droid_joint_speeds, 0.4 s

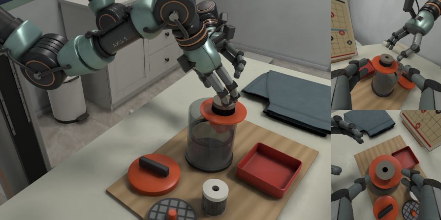R joints 39 -10 85 10 -102 54, 653 -97 1019, 33 33 -88, 70 -72 0, 68, tips 0 -43 146, 12 42 147, -12 42 147. L joints 27 -1 77 69 -74 31, 640 17 1019, 35 -91 -25, -90 -40 20, 80, tips 0 49 146, 12 -48 147, -12 -48 147. Torso joints 757. Base. Camera 720 -687 1372, -25 78 -57, 95 30 0

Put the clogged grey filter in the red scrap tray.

[-0.03, -0.05, -0.18, -0.06, 0.20, -0.03, 0.46, 0.000, 0.000, 0.000, 0.000, 0.000, 0.000, 0.000, 0.000, 0.000, 0.04, 0.05, -0.28, 0.48, -0.03, -0.77, 0.36, 0.000, 0.000, 0.000, 0.000, 0.000, 0.000, 0.000, 0.000, 0.000, 0.000, 0.000, 0.000, 0.000]
